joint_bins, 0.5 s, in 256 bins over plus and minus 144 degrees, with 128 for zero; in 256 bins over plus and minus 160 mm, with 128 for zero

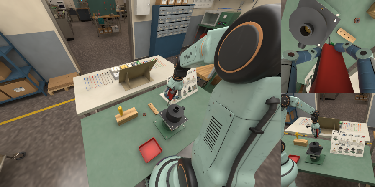R joints 22 11 111 2 53 -38, 399 -158 307, 0 0 -100, 97 25 0, 36, tips 0 -23 143, 27 8 145, -23 14 145. Torso joints 316. Base. Camera 46 184 790, 66 -22 -72, -31 -95 0

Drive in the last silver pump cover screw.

134 132 124 129 128 121 38 128 128 128 128 128 128 128 128 128 128 128 128 128
